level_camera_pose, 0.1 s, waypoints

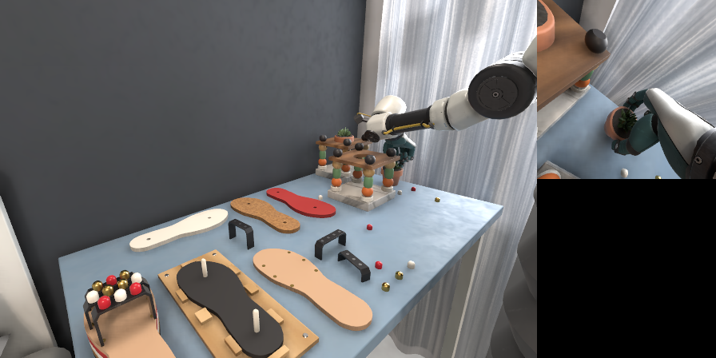R 397 294 890, 0 100 0, 72 0 69, 66, tips 15 6 124, 23 87 125, 6 87 125, -10 40 66, -22 39 60. Base. Camera 346, -1 33 94, 100 4 0
R599573472500600500572500569066t500500500i500500500m500500500r500500500l500500500 B500500500

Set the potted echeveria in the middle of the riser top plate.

R599574472500600499573501569047i500494500m500494500
